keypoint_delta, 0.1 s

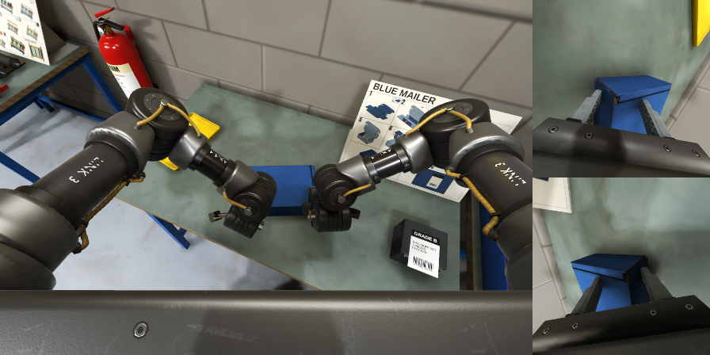R 144 681 339, -2 81 58, 10 58 -81, 68. L -51 681 334, 0 81 58, 7 -58 81, 68. Base. Head 0 58. Camera 747, 0 85 53, 100 0 0

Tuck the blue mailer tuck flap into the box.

R500502502500503496500497503 L500502503500502495499497503 B500500500
